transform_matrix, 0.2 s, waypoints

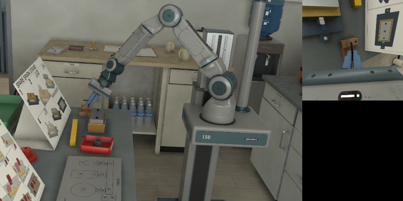R -98 -592 56, 2 -51 -86, -1 -86 51, 4. Base. Camera 1677 -465 734, -94 9 -34, 6 99 9
matrix: 1.000 -0.012 0.025 -0.098 0.002 -0.861 -0.509 -0.592 0.027 0.508 -0.861 0.056; gripper: 0.004
base: 0.000 0.000 0.000

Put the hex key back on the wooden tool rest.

matrix: 1.000 0.004 0.022 -0.098 0.015 -0.861 -0.509 -0.592 0.016 0.509 -0.860 0.053; gripper: 0.000
